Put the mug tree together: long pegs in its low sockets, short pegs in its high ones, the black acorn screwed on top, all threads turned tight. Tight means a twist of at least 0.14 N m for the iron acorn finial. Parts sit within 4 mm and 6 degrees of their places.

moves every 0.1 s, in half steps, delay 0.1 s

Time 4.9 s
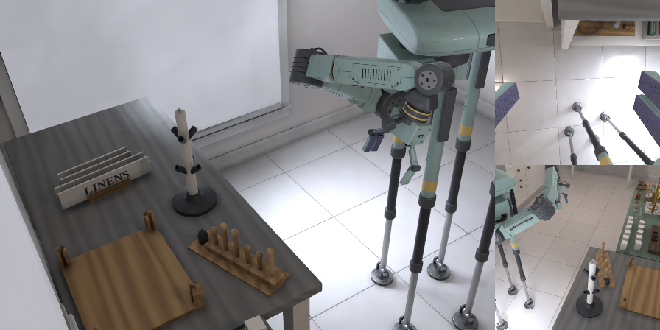C537 R571705515463593496455486588120e531669578

hold
R500494500
R500482500e500482500
R500472500e500470500
R500474500e499470499
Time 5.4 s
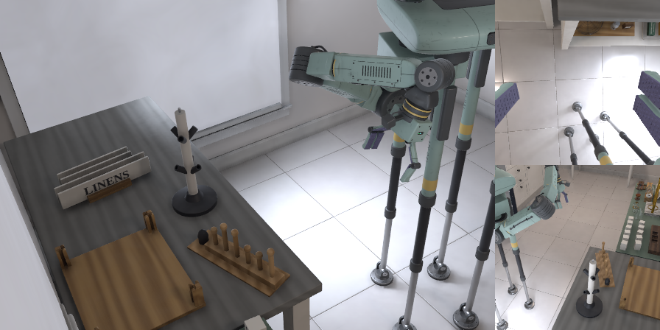C537 R571702515463593496455486588120e531667579

R500486500
hold
hold
hold
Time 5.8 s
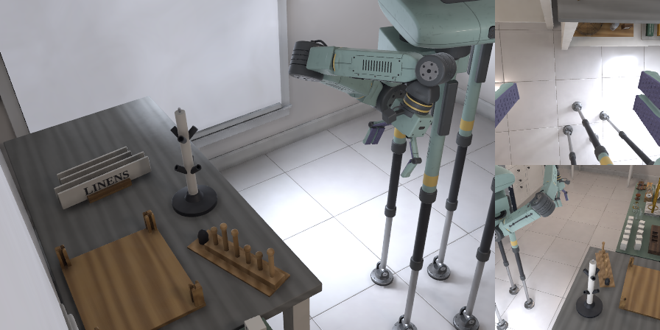C537 R571700515463593496455486588120e531663578

R500500500
hold
B501502500
B502507500
B503513500
B504519500
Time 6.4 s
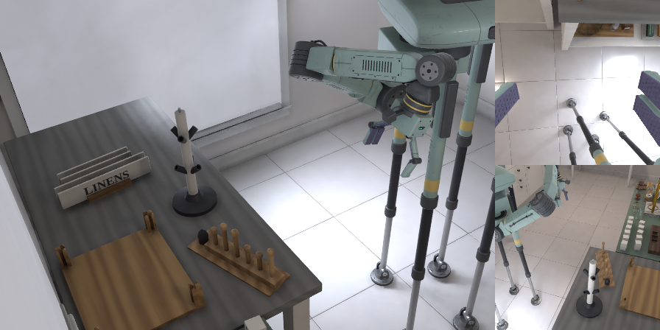C537 R571700514463593496455486588120e531663577

B506524500
B507528500
B508532500
B509536500
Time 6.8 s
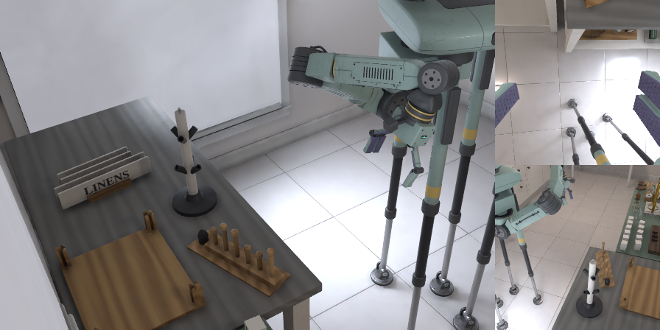C537 R570700504463593496455486588120e529663567

B510538500
B511541500
B511542500
B511543500
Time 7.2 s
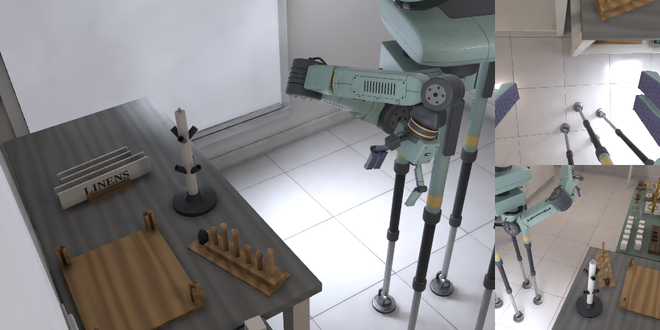C537 R567700487463593496455486588120e527663551

B511542500
B511541500
B510540500
B509536500
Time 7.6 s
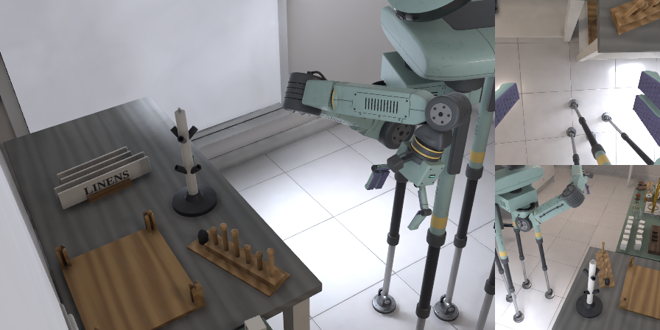C537 R565700468463593496455486588120e524663532

B508534500
B507529500
B506524500
B505520500
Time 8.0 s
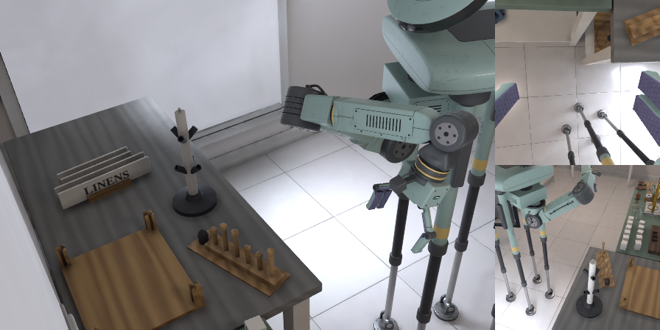C537 R563700453463593497455485588120e522663517

B504515500
B503509500
hold
hold
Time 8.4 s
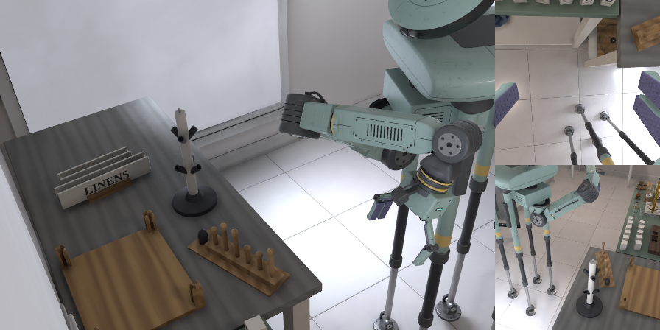C537 R561700446463593497455485588120e521663510

hold
hold
R497502503500500500460
R478506517500506503460
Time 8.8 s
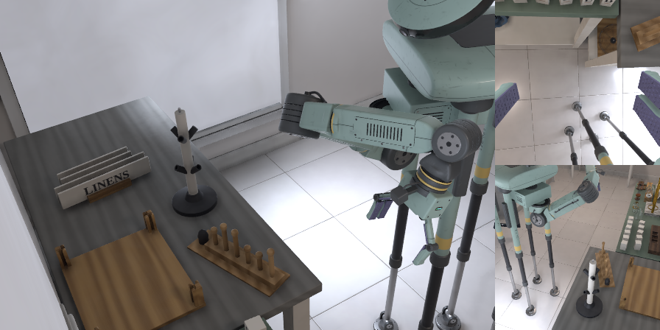C537 R561700447463593496455486588120e521663510

R457514533498512507460
R436520549495516510460
R425524557497520511460
R419526562497522511460e462512572
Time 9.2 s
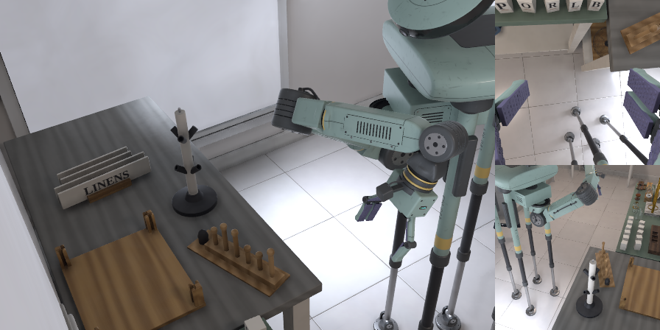C537 R553702453459591498462485591099e516664518

R419528562496522514460e463516570
R420526561496520514460
R420524561497522511460
R419526562497522511465
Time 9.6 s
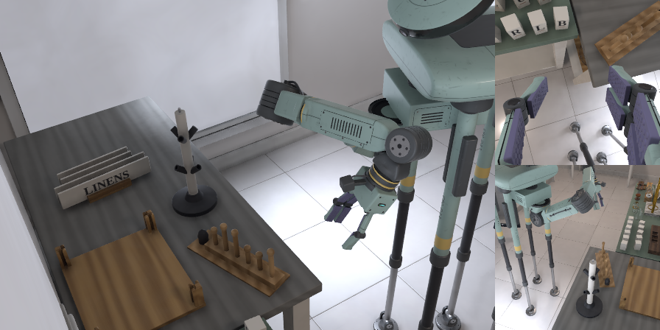C537 R536708466451587502478486597062e509666534

R420526561496522514500
R420526561496522514500e485520573
R420526561498522513500
R420528561498520513500
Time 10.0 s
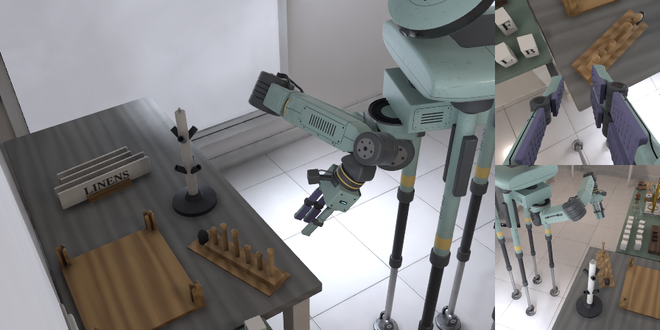C537 R518714480444582508496488599027e504670551

R419528562496522514500
R420526561495522512500
R422526559495520512500
R422526559496520514500
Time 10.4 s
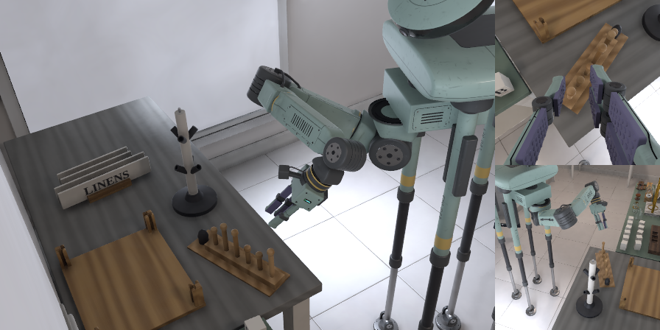C537 R501720493438577515513491599027e504674567

R422526559496522514500e507522558
R422528559495522512500
R425526557497520511500
R436522549497516511500
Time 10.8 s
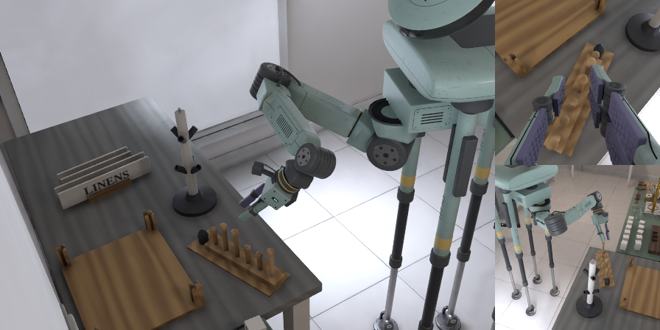C537 R484726506434572523529496596027e505679581

R451518536498512510500
R472510520500508506500
hold
hold
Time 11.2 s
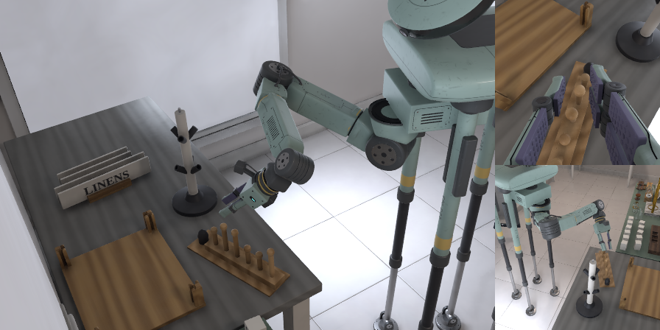C537 R473730515432568528538500592027e507681587

hold
R501518501
R501536504
R498540504
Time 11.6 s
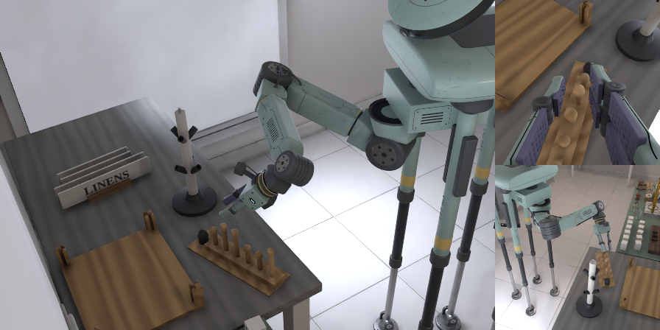C537 R473732515432568528538500592027e507682587

R497534503499498499500
R499520501
R500506500500500500500
R500500500
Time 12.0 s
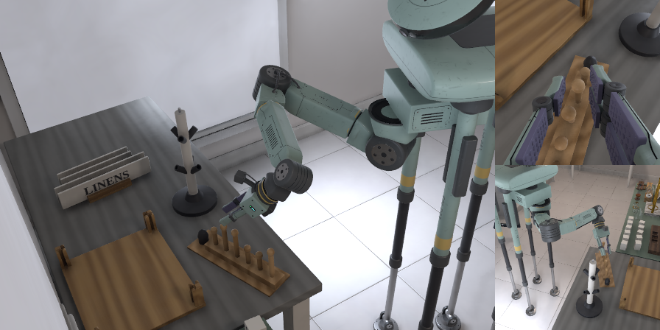C537 R473738515432568527538500593027e506685588

hold
hold
hold
R493518504
R485538508
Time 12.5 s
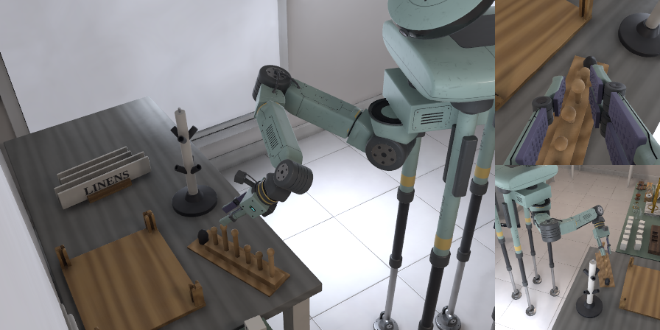C537 R473738515432568528538500592027e506685588

R481546509
R483542508
R488532505
R493524504
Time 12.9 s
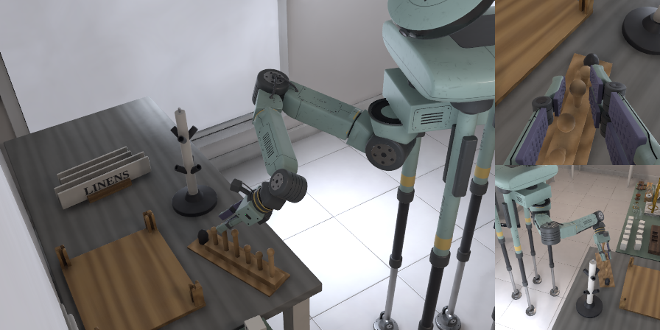C537 R469747517432568528538500592027e505689589

R496512501
hold
hold
R500500500500500500487
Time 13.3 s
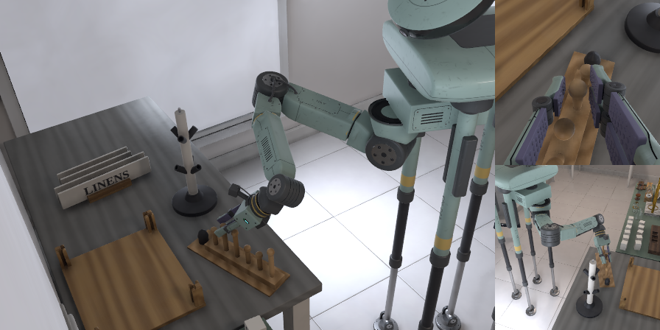C537 R468750517432568528538500592027e505690589

hold
hold
hold
R500494500
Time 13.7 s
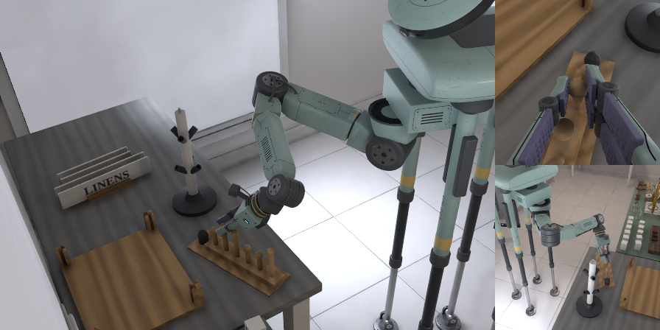C537 R468750517432568528538500592017e505690589

R500468500
R499438501501500499497
R494416503505500488500
R485410508511500477500
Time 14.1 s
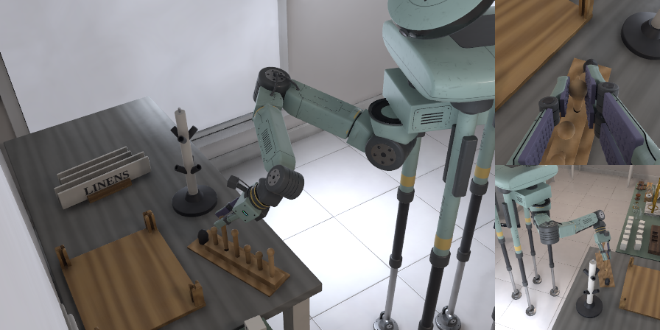C537 R468741518433569528538499593017e506687590

R469416520514500471500
R452426530516500470500
R437442540516500470500
R427452547516500470500
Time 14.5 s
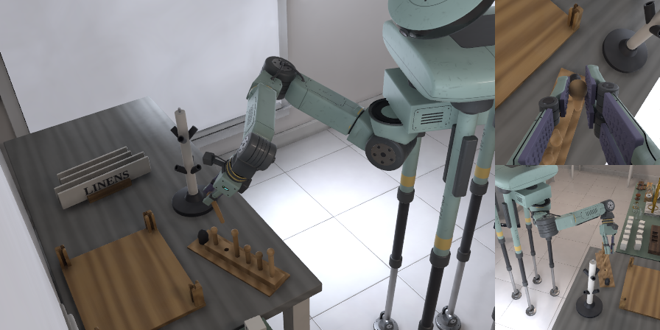C537 R460724523450579536536481591017e509679589

R422466551514500471500
R416472556514500474500
R416482559514498474500
R414488563516498475500
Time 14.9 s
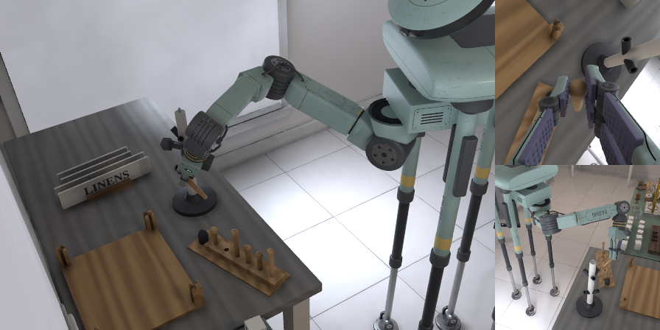C537 R443716534468584544530465589017e508677585

R411494566514500477500
R410498567513500478500
R411504569512498481500
R415510570512498481500
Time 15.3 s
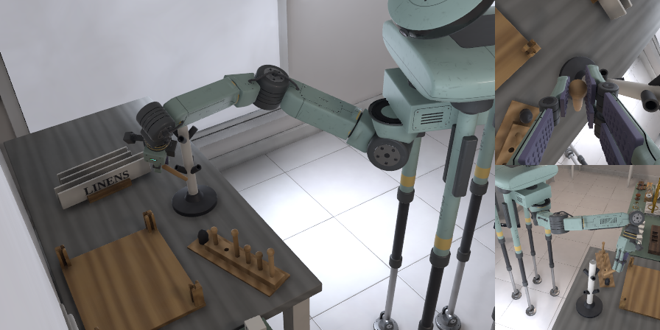C537 R424715548485584551521452585017e504679575

R431518567511498485500
R447524564511500488500
R475528550509500492500
R498526528506498497500
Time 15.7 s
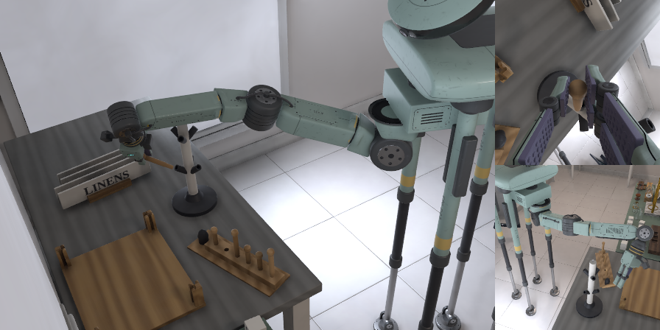C537 R412719562495582556515445582017e498685560

R506516513
hold
hold
hold
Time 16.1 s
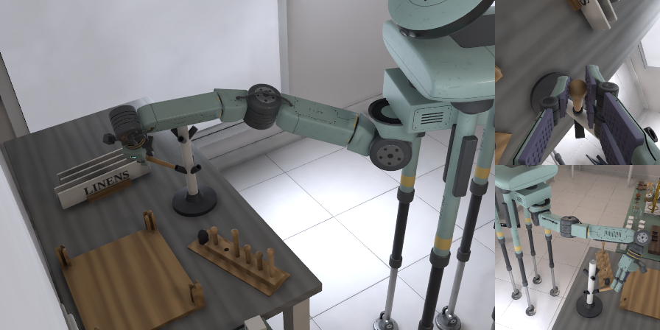C537 R412722565495581558514443581017e498686563

R500500500
R503502503
R505504503
R505506503
